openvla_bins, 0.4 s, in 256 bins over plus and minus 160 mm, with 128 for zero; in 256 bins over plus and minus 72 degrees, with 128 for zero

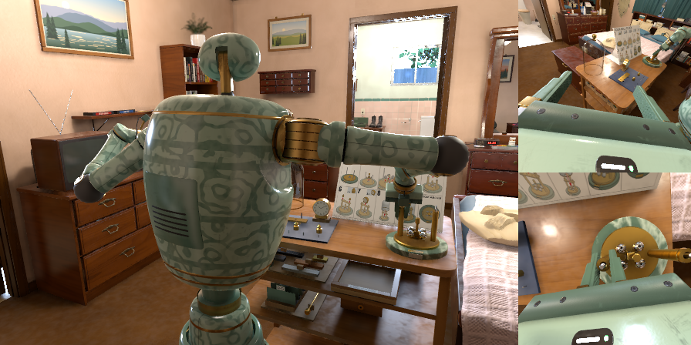R 491 142 1204, 17 77 61, 94 5 -33, 17. L -333 -107 1397, 93 16 33, 27 32 -91, 110. Base. Camera 537, -2 -97 -23

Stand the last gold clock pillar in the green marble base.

128 130 129 128 128 128 1 128 128 128 128 128 128 255 128 128 128
